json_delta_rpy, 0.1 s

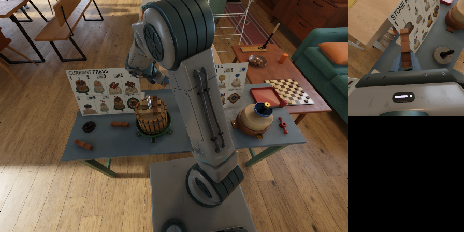R 561 97 302, 36 -54 -76, -84 -55 0, 24. Base. Head -8 57. Camera -7 140 819, 54 -8 -84, -15 -99 0

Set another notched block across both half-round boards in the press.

{"arm": {"position": {"x": -2.5, "y": 24.1, "z": 0.3}, "rotation": {"roll": 0.0, "pitch": 0.1, "yaw": 3.7}, "grip": 0.00}}
